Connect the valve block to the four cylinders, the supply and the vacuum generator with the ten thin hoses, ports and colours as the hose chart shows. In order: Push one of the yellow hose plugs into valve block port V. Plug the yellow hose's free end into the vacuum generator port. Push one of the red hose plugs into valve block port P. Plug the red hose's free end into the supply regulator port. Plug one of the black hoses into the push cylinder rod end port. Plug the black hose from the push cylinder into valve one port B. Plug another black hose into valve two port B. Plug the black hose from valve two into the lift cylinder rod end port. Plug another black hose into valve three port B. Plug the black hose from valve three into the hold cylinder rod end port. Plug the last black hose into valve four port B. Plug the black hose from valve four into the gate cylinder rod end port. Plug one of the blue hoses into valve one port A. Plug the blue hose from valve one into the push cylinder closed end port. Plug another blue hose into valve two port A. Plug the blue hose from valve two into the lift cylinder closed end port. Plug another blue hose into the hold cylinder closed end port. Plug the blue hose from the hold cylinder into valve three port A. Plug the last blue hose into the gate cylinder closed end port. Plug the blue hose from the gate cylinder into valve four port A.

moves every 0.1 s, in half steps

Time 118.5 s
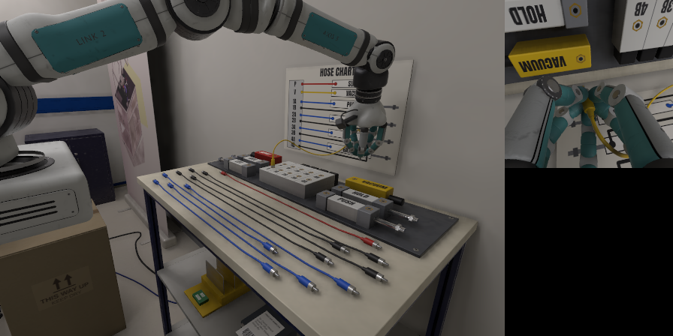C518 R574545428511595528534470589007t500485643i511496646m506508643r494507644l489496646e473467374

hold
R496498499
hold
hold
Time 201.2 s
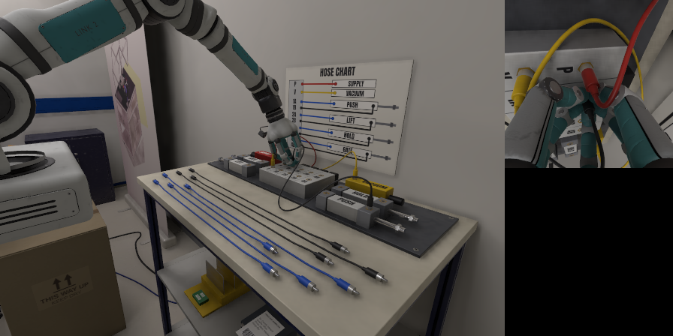C518 R533562462538592491589461477007t500486643i510497646m506508645r493509644l488497646e448456401

R498506498
R498512498500500498500
R501514496
R501516496
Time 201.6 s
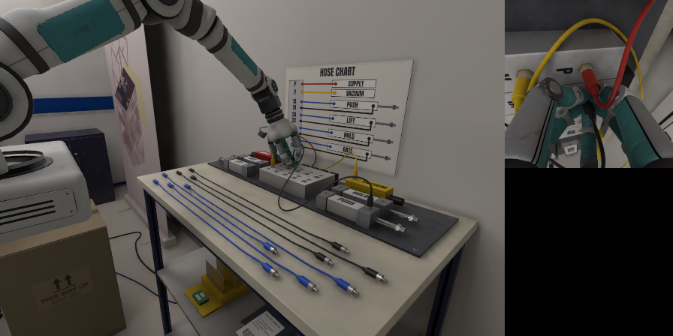C518 R533563462539592492589460477007t500487643i510497646m506508645r494509644l488498646e448456401

hold
hold
R501510496
R501504496i469510474m482475475l532508474
R501502496t500511493i477507482m487482483r512483485l524506482
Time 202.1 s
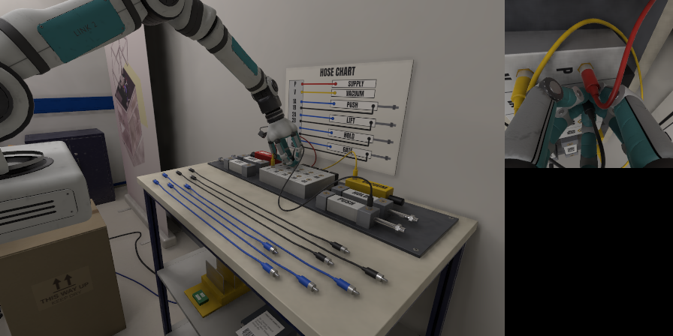C518 R533562462539592492589460477007t500487643i510497646m506508645r493509644l488497646e448456401

R501498496t500501499i495501494m498497495r502497496l506501494
Rt500493503i509497500m506508501r495507502l493497500
R499496496t500492504i511497501m507510502r493509503l491496501
Rt500492504i511497502m507510503r493509503l491496502
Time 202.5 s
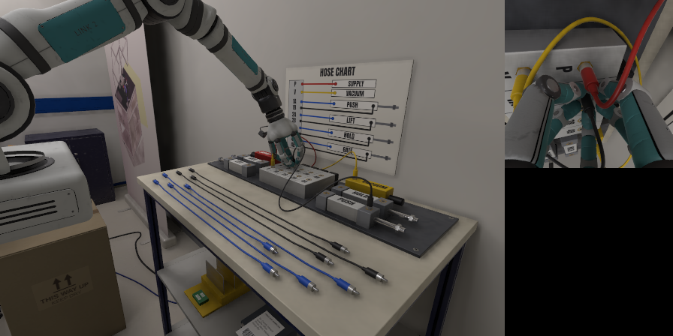C518 R533562462539592492589460477022t500480646i518494646m511515646r489515646l481494646e448456401

R498498498t500494502i506498501m503505501r497505501l496498501
Ri501499500m501501500r500501500
Ri499500500
R498496498t500495502
R498472498
